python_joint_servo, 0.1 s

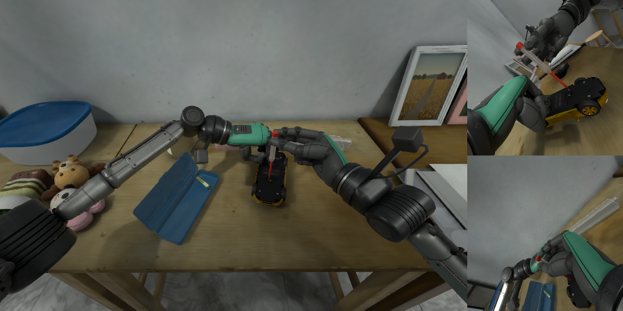R joints 26 39 -23 128 24 -31 113, 560 -51 164, 34 94 -3, 93 -34 -12, 9, tips 15 33 126, 24 57 126, 5 56 126, -11 43 56, -22 42 51. L joints 73 24 -55 74 108 -55 -62, 613 -47 51, 7 -48 -87, -8 87 -49, 0, tips 21 -44 81, 17 -49 125, 6 -43 74, -10 -40 66, -23 -39 60. Torso joints 122. Base. Head 5 25. Camera 220 8 419, 74 7 -66, 8 -100 -2
right.servo_j([0.461, 0.689, -0.403, 2.241, 0.423, -0.533, 1.970])
right.gripper.move(0.009)
right.move_thumb(0.015, 0.033, 0.126)
right.move_index(0.024, 0.057, 0.126)
right.move_middle(0.005, 0.056, 0.126)
right.move_ring(-0.011, 0.043, 0.056)
right.move_little(-0.022, 0.042, 0.051)
left.servo_j([1.274, 0.423, -0.954, 1.293, 1.885, -0.958, -1.080])
left.gripper.move(0.000)
left.move_thumb(0.021, -0.044, 0.081)
left.move_index(0.017, -0.049, 0.125)
left.move_middle(0.006, -0.043, 0.074)
left.move_ring(-0.010, -0.040, 0.066)
left.move_little(-0.023, -0.039, 0.060)
torso.move(0.122)
base.move(0.000, 0.000, 0.000)
head.move(0.081, 0.429)

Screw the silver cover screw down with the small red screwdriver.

right.servo_j([0.465, 0.690, -0.404, 2.237, 0.427, -0.532, 1.970])
right.gripper.move(0.000)
right.move_thumb(0.014, 0.037, 0.125)
right.move_index(0.023, 0.055, 0.126)
right.move_middle(0.005, 0.051, 0.123)
left.servo_j([1.270, 0.414, -0.961, 1.277, 1.879, -0.958, -1.089])
left.move_index(0.016, -0.052, 0.125)
left.move_ring(-0.010, -0.041, 0.066)
left.move_little(-0.022, -0.038, 0.060)
head.move(0.078, 0.429)
